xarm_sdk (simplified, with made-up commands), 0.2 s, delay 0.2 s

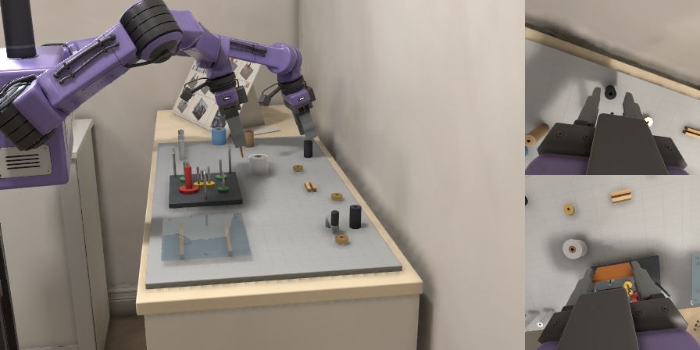R 515 -18 133, 25 -5 -97, -10 -99 3, 67. L 735 162 83, 31 2 -95, 5 -100 0, 43. Base. Camera 230 -1585 574, 20 93 -32, 98 -22 -2
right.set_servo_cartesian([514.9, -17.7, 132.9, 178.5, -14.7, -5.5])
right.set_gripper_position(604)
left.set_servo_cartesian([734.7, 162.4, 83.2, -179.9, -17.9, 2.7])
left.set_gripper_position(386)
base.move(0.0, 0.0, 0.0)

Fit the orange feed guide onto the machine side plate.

right.set_servo_cartesian([427.7, 19.2, 112.7, 177.3, -18.4, -5.2])
right.set_gripper_position(523)
left.set_servo_cartesian([734.8, 162.4, 83.8, -179.9, -17.9, 2.7])
